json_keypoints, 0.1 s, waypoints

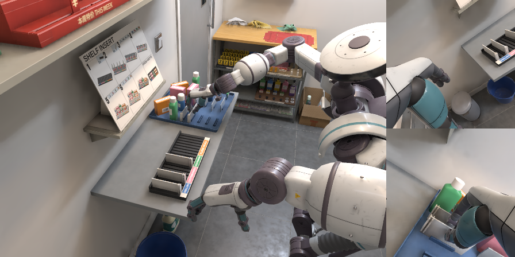R 788 -274 63, 26 0 -97, 97 -2 26, 0, tips 21 50 153, 29 68 154, 6 68 155. L 439 506 262, 0 0 -100, -100 0 0, 119, tips 22 14 152, 30 -130 154, 6 -130 154. Base. Camera 342 1014 972, 26 -75 -61, -95 -33 0
{"right": {"points": [756.8, -274.8, 178.6, 778.2, -274.3, 60.1, 797.5, -274.6, 65.2], "thumb": [21.3, 49.8, 153.3], "index": [29.5, 67.7, 154.3], "middle": [6.0, 67.8, 154.9]}, "left": {"points": [438.6, 505.7, 382.1, 369.0, 505.6, 262.2, 508.0, 505.6, 262.0], "thumb": [21.5, 13.7, 151.9], "index": [29.9, -129.7, 153.6], "middle": [5.8, -130.2, 154.5]}, "base": [0.0, 0.0, 0.000]}

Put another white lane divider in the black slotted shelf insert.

{"right": {"points": [756.7, -274.8, 196.5, 778.2, -274.3, 78.1, 797.5, -274.6, 83.3], "thumb": [24.2, 74.7, 143.6], "index": [28.7, 53.8, 148.8], "middle": [6.5, 57.8, 150.9]}, "left": {"points": [438.6, 505.8, 381.3, 369.0, 505.6, 261.4, 508.0, 505.7, 261.3]}, "base": [0.2, -0.4, 0.000]}
